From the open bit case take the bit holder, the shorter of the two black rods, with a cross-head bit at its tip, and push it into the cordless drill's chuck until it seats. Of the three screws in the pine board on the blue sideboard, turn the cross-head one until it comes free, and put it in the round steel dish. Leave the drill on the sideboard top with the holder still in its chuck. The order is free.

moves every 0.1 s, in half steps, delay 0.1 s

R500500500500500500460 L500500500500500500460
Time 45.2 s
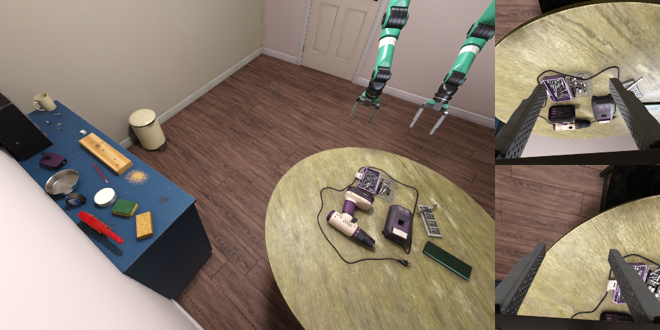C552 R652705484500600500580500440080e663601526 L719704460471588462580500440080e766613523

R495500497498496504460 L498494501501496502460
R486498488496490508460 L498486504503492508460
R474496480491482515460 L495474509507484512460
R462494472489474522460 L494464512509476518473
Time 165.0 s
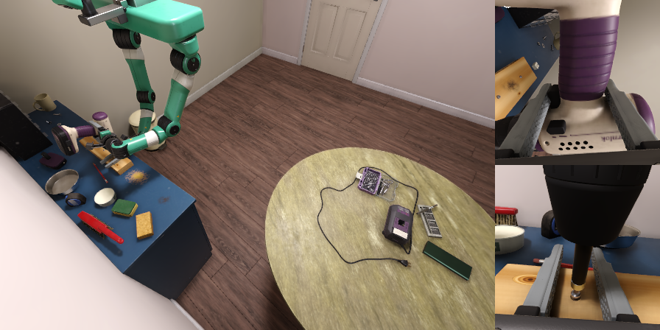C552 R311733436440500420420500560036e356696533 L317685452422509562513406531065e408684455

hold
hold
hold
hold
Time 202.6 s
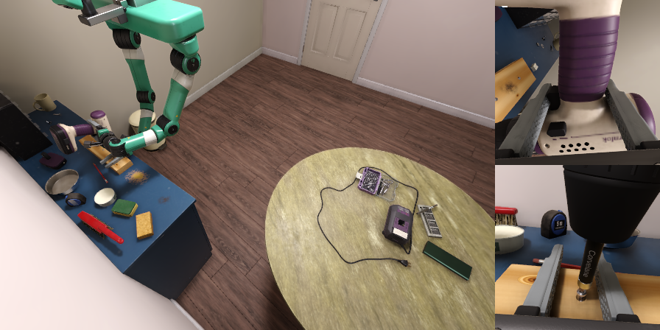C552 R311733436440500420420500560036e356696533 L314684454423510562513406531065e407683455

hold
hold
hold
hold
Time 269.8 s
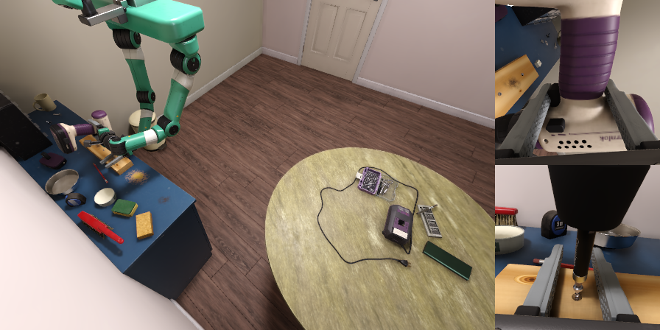C552 R311733436440500420420500560036e356696532 L317683453423514562509406533065e408683455

hold
hold
hold
hold
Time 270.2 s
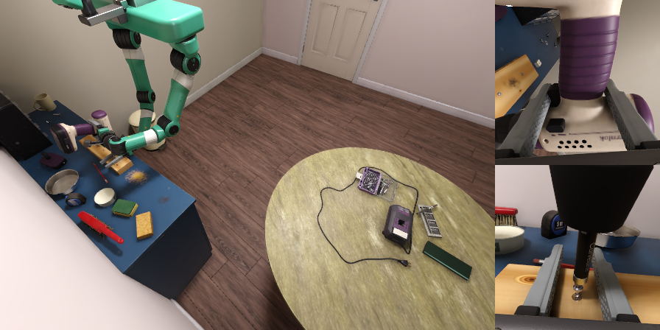C552 R311733436440500420420500560036e356696532 L317683453423514562510406533064e408683455

hold
hold
hold
hold
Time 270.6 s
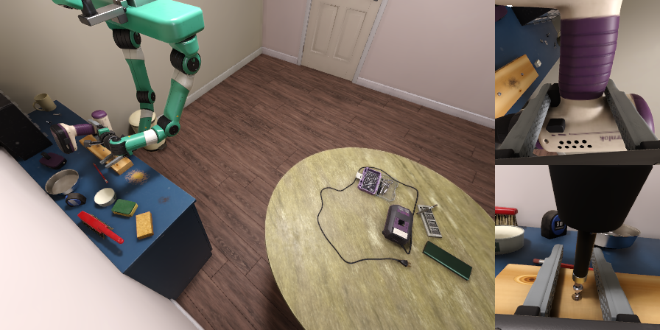C552 R311733436440500420420500560036e356696532 L317683453423514562510406533064e408683455

hold
hold
hold
hold
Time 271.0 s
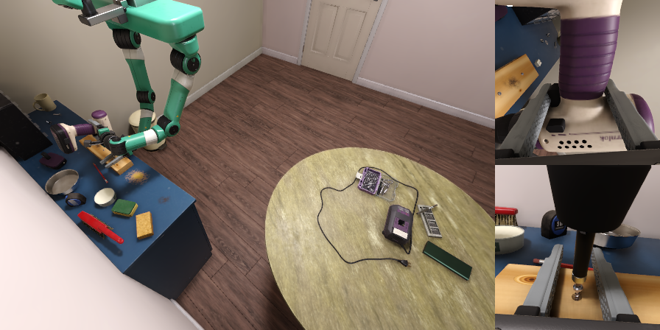C552 R311733436440500420420500560036e356696532 L317683453423513562510406533064e408683455

hold
hold
hold
hold
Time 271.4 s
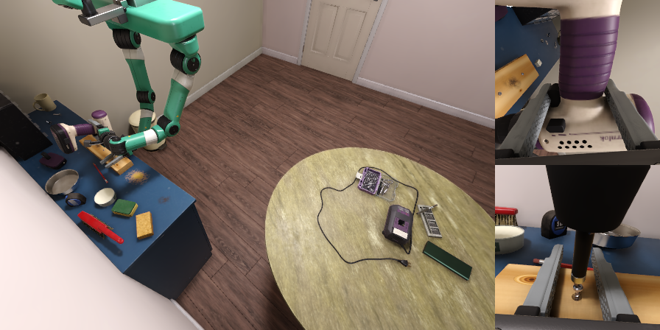C552 R311733436440500420420500560036e356696532 L317683453423514562510406533065e408683455

hold
hold
hold
hold
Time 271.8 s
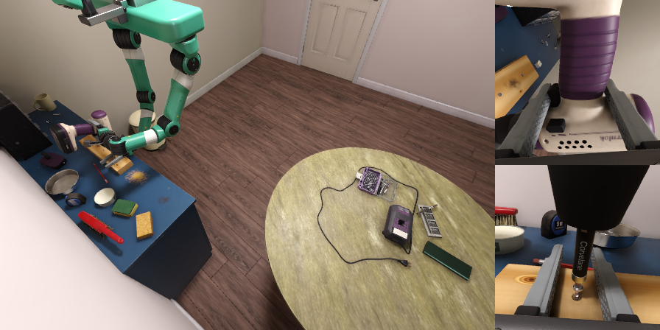C552 R311733436440500420420500560036e356696532 L317683453423514562510406533065e408683455

hold
hold
hold
hold
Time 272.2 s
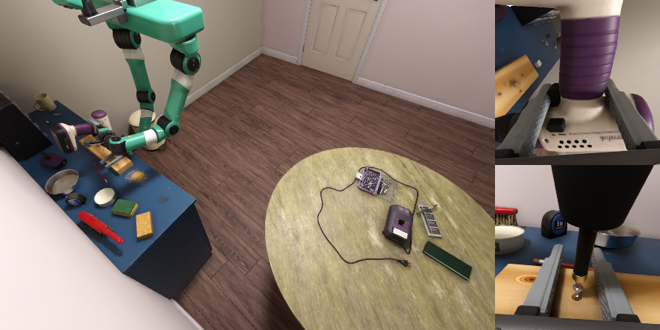C552 R311733436440500420420500560036e356696532 L317683453423514562509406533065e408683455

hold
hold
hold
hold
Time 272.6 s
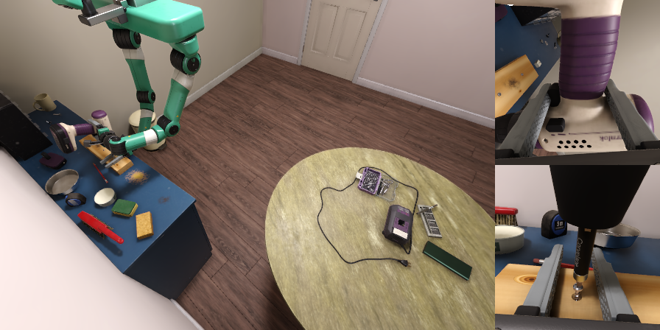C552 R311733436440500420420500560036e356696532 L317683453423514562509406533065e408683455

hold
hold
hold
hold
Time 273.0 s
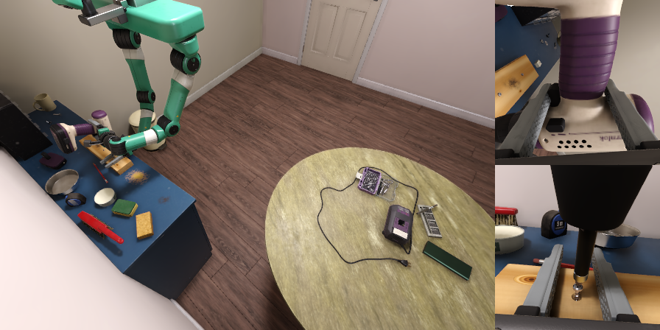C552 R311733436440500420420500560036e356696532 L317683453423514562509406533064e408683455

hold
hold
hold
hold
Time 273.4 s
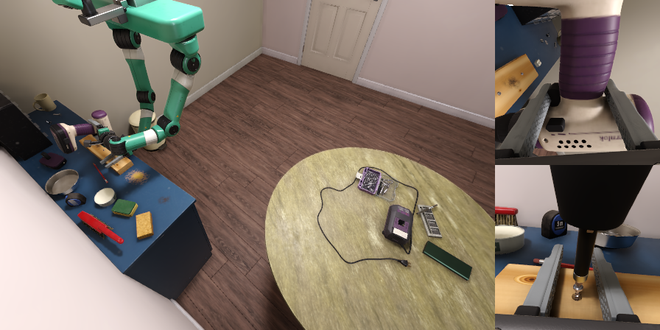C552 R311733436440500420420500560036e356696532 L317683453423514562509406533065e408683455

L503522500
L503524500
L503524500
L503526500
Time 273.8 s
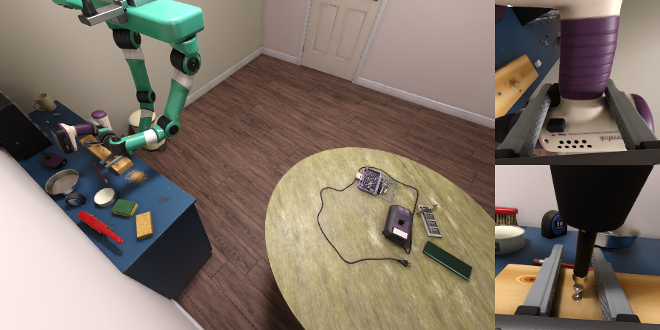C552 R311733436440500420420500560036e356696532 L317683452423514562509406533064e408683455

L504528502
hold
L502528503496498495500
hold
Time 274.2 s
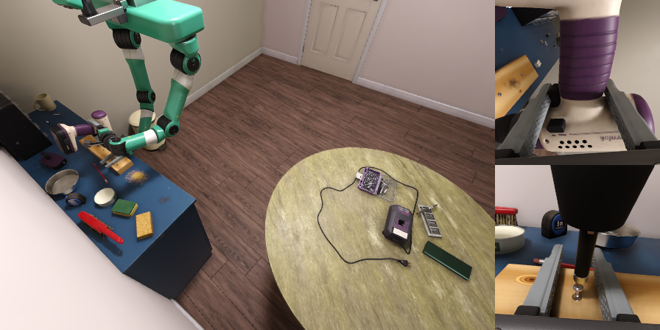C552 R311733436440500420420500560036e356696532 L317683452423513562510406533065e408683454

hold
hold
hold
hold
